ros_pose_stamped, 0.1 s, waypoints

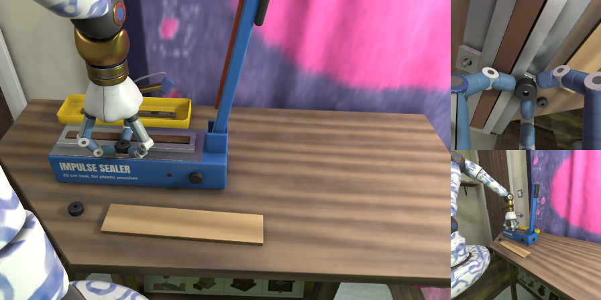R 444 97 80, 1 0 -100, -100 -10 -1, 28, tips 0 -22 131, 21 9 132, -17 12 132. Base. Camera -34 -162 527, 75 12 -65, 18 -98 3
pose: {position: {x: 0.4442, y: 0.0971, z: 0.0804}, orientation: {x: -0.740, y: 0.672, z: -0.002, w: 0.005}}
gripper: {position: 0.0279}
thumb: {thumb_x: 0.0000, thumb_y: -0.0222, thumb_z: 0.1313}
index: {index_x: 0.0213, index_y: 0.0091, index_z: 0.1321}
middle: {middle_x: -0.0167, middle_y: 0.0120, middle_z: 0.1317}
base: {forward: 0.0000, left: 0.0000, turn_left: 0.000}

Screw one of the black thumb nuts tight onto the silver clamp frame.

pose: {position: {x: 0.4442, y: 0.0971, z: 0.0802}, orientation: {x: -0.740, y: 0.672, z: -0.002, w: 0.005}}
gripper: {position: 0.0355}
thumb: {thumb_x: 0.0000, thumb_y: -0.0270, thumb_z: 0.1325}
index: {index_x: 0.0222, index_y: 0.0119, index_z: 0.1321}
middle: {middle_x: -0.0217, middle_y: 0.0130, middle_z: 0.1327}
base: {forward: -0.0001, left: 0.0000, turn_left: 0.000}
